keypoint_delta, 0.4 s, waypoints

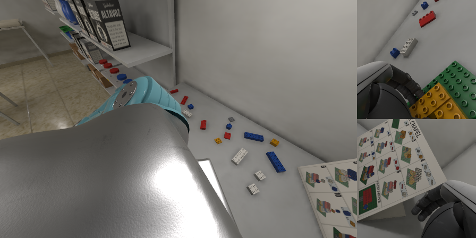R 449 345 -289, 0 100 0, 88 0 48, 51, tips 15 14 124, 21 80 125, 4 79 125. L -165 553 515, 1 100 1, -95 1 -33, 30, tips 15 -24 124, 24 -69 125, 7 -69 125. Base. Head 78 49. Camera 584, 0 75 66, 100 0 0

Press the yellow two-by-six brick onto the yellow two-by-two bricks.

R500500500496500498504500502t500499500i500500500m500500500 L500488500484500494515499505t500509500i500492500m500492500 B500500500
